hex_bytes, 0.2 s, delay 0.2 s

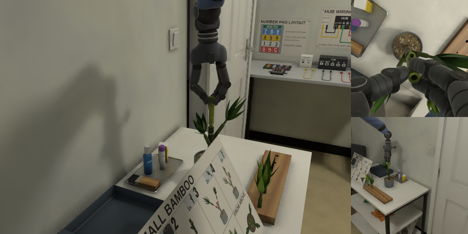R 107 308 893, 7 100 2, 99 -7 11, 0, tips 0 -11 176, 15 9 178, -15 14 178. Base. Camera 613, 0 39 92, 100 1 0

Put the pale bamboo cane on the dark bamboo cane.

8007FC83D800800800FFA80080D800800800800800800800800800800
